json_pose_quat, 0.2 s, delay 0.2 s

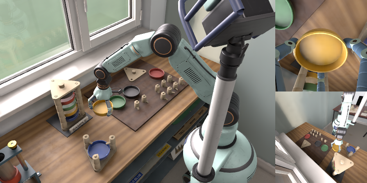R 531 219 139, 9 6 -99, -33 94 3, 101, tips 0 -60 147, 51 29 146, -49 28 146. Base. Camera -195 761 1041, 50 -56 -66, -74 -67 2
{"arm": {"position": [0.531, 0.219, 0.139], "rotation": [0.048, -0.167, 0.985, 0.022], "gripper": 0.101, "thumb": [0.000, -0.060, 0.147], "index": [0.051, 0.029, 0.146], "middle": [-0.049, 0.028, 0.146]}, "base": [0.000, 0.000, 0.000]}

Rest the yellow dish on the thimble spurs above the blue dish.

{"arm": {"position": [0.466, 0.292, 0.148], "rotation": [0.043, -0.263, 0.963, 0.030], "gripper": 0.087, "thumb": [0.000, -0.050, 0.147], "index": [0.038, 0.022, 0.146], "middle": [-0.037, 0.021, 0.146]}}
